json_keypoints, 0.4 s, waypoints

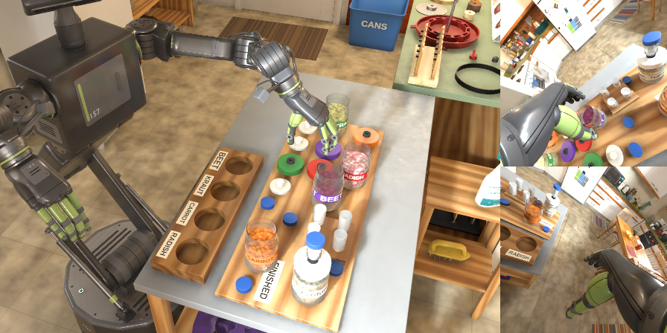R 359 -351 281, 0 0 -100, 100 0 0, 96, tips 15 -12 123, 21 106 124, 4 106 125, -13 107 122, -28 104 102. L 629 144 245, 0 0 -100, -98 -19 0, 74, tips 15 -6 127, 21 -93 127, 4 -97 126, -12 -99 122, -28 -98 106. Base. Camera 1018 -668 991, -42 61 -68, 83 56 0
{"right": {"points": [359.4, -351.6, 401.0, 301.1, -351.4, 281.1, 417.1, -351.4, 280.9], "thumb": [14.9, -12.0, 123.1], "index": [21.1, 105.6, 124.2], "middle": [3.9, 106.3, 125.3], "ring": [-12.5, 106.7, 121.6], "little": [-28.2, 104.4, 102.2]}, "left": {"points": [629.1, 143.9, 365.0, 582.2, 134.8, 245.3, 674.9, 152.3, 244.8], "thumb": [15.2, -6.0, 126.5], "index": [21.0, -93.5, 126.8], "middle": [4.1, -97.2, 125.6], "ring": [-12.4, -98.9, 121.6], "little": [-27.9, -97.7, 105.8]}, "base": [0.0, 0.0, 0.000]}

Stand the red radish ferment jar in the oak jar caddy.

{"right": {"points": [359.2, -352.1, 400.8, 301.0, -352.0, 280.8, 417.0, -352.0, 280.7]}, "left": {"points": [683.2, 283.1, 315.1, 635.4, 259.4, 194.9, 732.7, 306.0, 195.4], "thumb": [15.3, 4.6, 124.2], "index": [21.0, -97.8, 125.6], "middle": [4.1, -98.8, 125.5], "ring": [-12.5, -98.7, 121.6], "little": [-28.1, -99.1, 105.6]}, "base": [-0.1, 0.0, -0.001]}
